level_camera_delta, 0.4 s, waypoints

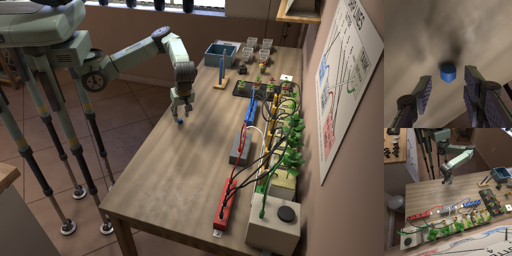R -56 666 914, -10 96 28, -94 0 -34, 40. Base. Camera 724, -1 63 78, 100 1 0

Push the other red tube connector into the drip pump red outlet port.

R500507499500501500496 B500500500
